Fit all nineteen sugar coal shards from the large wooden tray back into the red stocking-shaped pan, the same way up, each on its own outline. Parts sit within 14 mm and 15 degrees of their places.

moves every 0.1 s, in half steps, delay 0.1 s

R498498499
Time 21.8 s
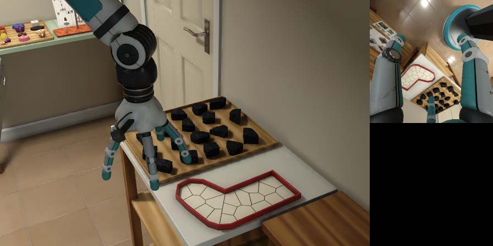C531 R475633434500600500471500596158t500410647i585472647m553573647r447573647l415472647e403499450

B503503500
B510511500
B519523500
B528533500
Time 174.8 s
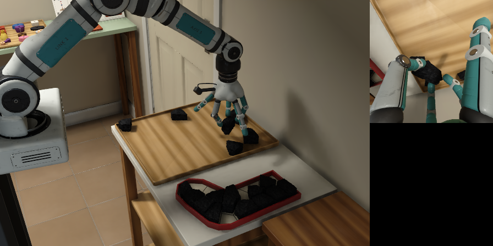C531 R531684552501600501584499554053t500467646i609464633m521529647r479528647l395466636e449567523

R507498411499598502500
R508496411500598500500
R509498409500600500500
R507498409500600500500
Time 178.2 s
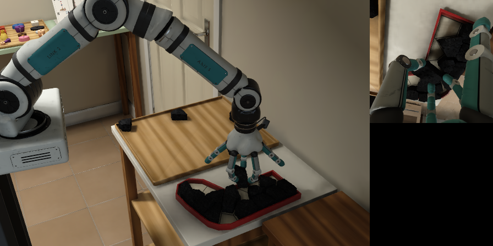C531 R537692493501600500486500401053t500467647i609464633m521529647r480528647l395466636e454569497

R508516471498502499500
R508510469494502498500
R505502472492502498500
R502504486488502499500
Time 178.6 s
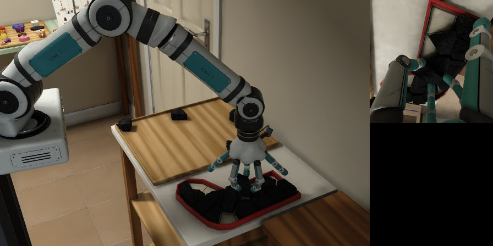C531 R539695487501600497485497401053t500467647i609464633m521529647r480528647l395466636e456572495

R497508497486500498500
R497508505486498498500
R497506505486498498500
R497506503490498499500
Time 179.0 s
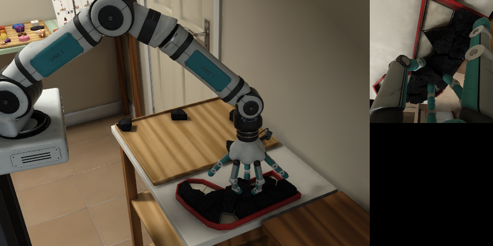C531 R539697487502599486485487402053t500467647i609464633m521529647r480528647l395466636e457572498

R498504501494500498500
R498502501
R497502503
R497500503500498500500
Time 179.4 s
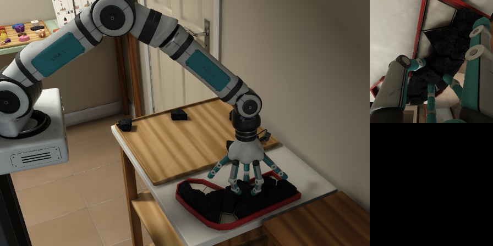C531 R539698488503599484485484402053t500467647i609464633m521529647r480528647l395466636e457573499

hold
R498498499
hold
Rr501498499
Rt500501500m499500500r500499500
R499496498t500499500m500501500r500501500
R499496496m501501500r500501500
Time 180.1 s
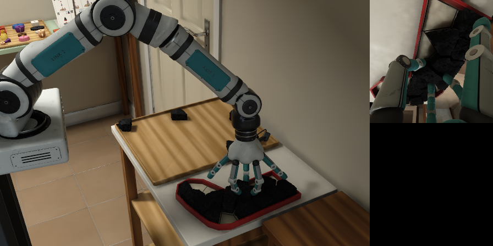C531 R539698488503599484486484402054t500467647i609464633m522530647r479528647l395466636e457573499

R500496492t500499500r500501500
R498494491t500499500m501501500r499501500
R497494495t500495500i501500499m502502500r498503500l498499499
R499490498i502499498l496499496
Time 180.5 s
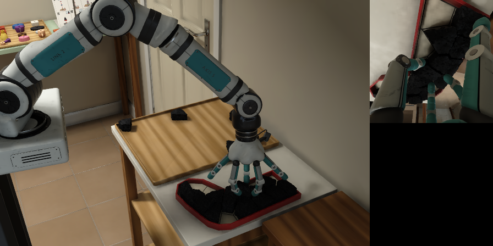C531 R539697486503599484486484402058t500465647i609464633m523531647r478530647l394465635e457572498

R498486499i503499497m500501499l495498495
R497484503500494500500t500499499r500500499
R495482511500484500500l494498495
R492482525502460501500i504499496
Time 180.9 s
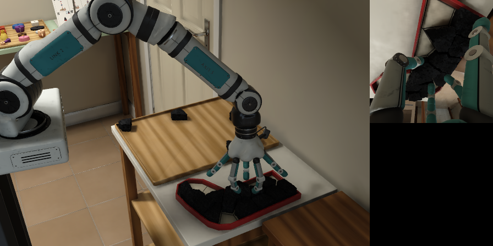C531 R538694487504599484491484402061t500461647i609464633m523532646r478531646l393465634e455570499

R486482540502438501500
R483488551502422501500
R483492560503410503500i502499498l497499497
R484496562503406503500
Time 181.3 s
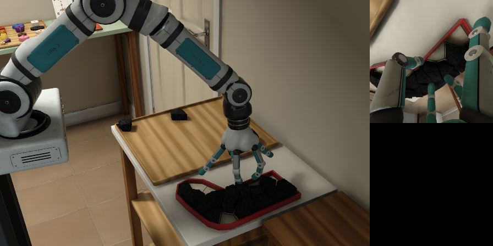C531 R535692498510599489546486412061t500461646i609464633m523532646r478531646l389464631e451565502

R486498562501406502500
R488498563501406502500i504499496
R489498565501404502500
R492498564501404502500
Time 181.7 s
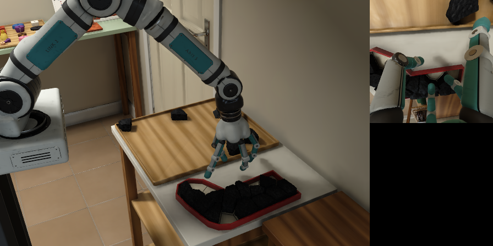C531 R533692513512599499593488464061t500461646i609464633m523532646r478531646l389464631e448563506

R494498564501404504500
R495498567499406504500
R495500567499406504500
R499498568499404502500
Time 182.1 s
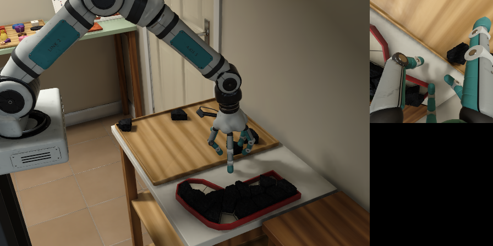C531 R532692528508600505593491534061t500461646i609465632m523532646r478531646l389464631e450565511

R500498570499404502500
R500498570498406501500
R502498571498406501500
R506498572498406499500
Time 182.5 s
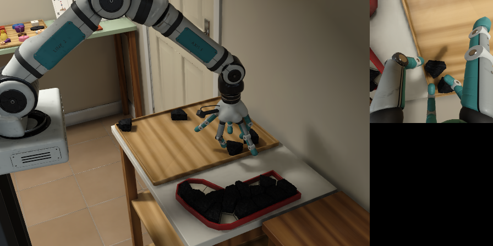C531 R532692544501600507547493588061t500461646i609465632m523532646r478531646l389464631e452569518

R508498572498406499500
R508498572496406499500
R508498574497404497500
R510498575499404498500
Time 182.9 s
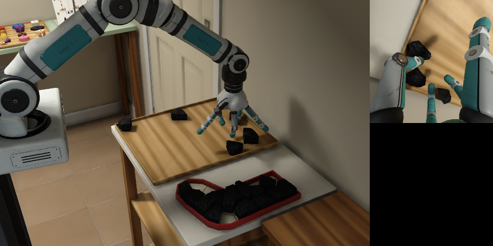C531 R534692560498600504477496597061t500461646i609465632m523532646r478531646l389464631e454576527

R513498576499406498500
R515498576499406498500
R515498576501406498500
R517500577501406496500
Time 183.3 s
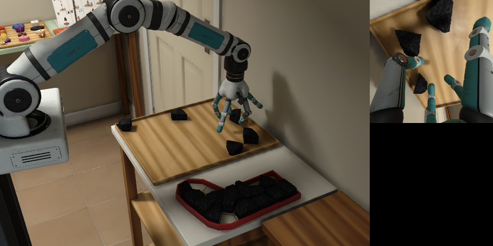C531 R538692578497600501418497558061t500461646i609465632m523532646r478531646l389464631e457586536

R517504577501408496500
R519504571501418496500l497499497
R518504558501432496500l495498495
R511504536503456497500
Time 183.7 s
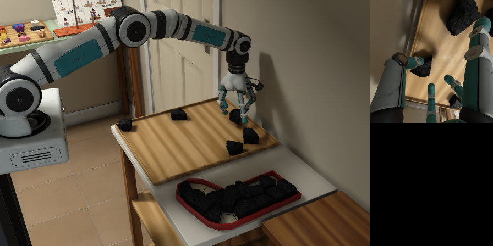C531 R542693593499600499400499499061t500461646i609465632m523532646r478531646l391465633e458600544

R504502516502480499500l494497494
R501498504502494499500
R498498499l498499497
Rl498499497
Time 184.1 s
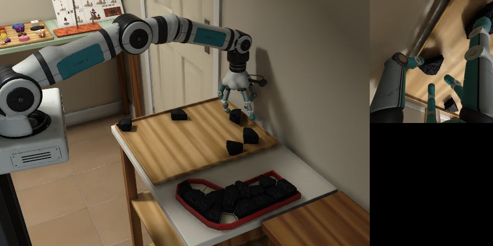C531 R543694595500600500401500489061t500461646i609465632m523532646r478531646l388464630e458603545

R499498498500500500500l498498497
Rl496498495
Rl496499496
hold
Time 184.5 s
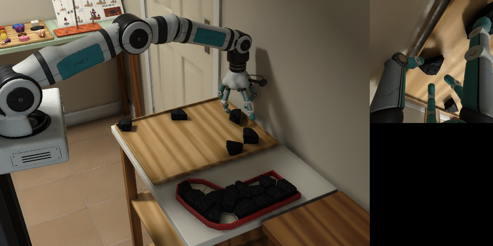C531 R543694595500600500401500489061t500461646i609465632m523532646r478531646l390464631e459603545

hold
R499496496
hold
R497496495
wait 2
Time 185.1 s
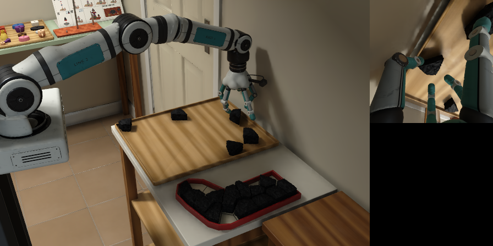C531 R543694595500600500401500489061t500461646i609465632m523532646r478531646l390464631e458602544

hold
hold
R499498498
hold
hold
